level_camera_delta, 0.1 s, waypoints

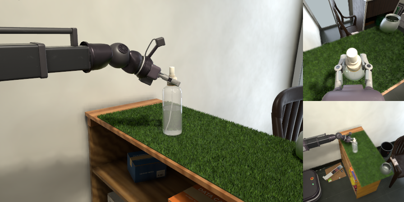R 75 161 817, 87 43 24, 26 0 -96, 30. Camera 614, 0 27 96, 100 -2 0

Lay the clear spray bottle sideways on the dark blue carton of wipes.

R480481495508499490490
